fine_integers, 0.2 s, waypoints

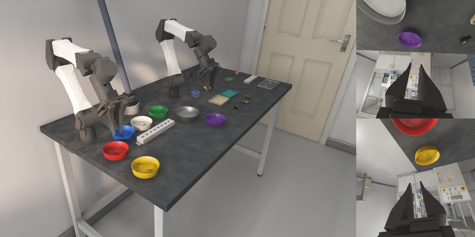R 294 -335 150, 68 -12 -72, 15 99 -2, 22. L 334 228 152, 65 -15 -75, 27 96 3, 22. Camera 901 -824 614, -51 71 -48, 80 60 4
29441,-33514,14959,1756,23771,-918,2184,33384,22832,15158,3414,23897,-850,2184

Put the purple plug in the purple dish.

done
